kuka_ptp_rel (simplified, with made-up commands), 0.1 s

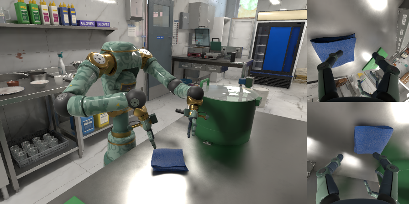R joints 47 59 -43 105 73 -81 -98, 420 -232 130, 25 24 -94, -68 74 0, 51, tips 0 -31 97, 0 31 97. L joints 60 4 -52 66 -121 69 -7, 499 -95 125, 23 -55 -80, 55 -60 58, 51, tips 0 31 96, 0 -31 97. Torso joints 468. Camera 784 -718 495, -57 75 -33, 80 61 1

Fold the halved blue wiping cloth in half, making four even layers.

END
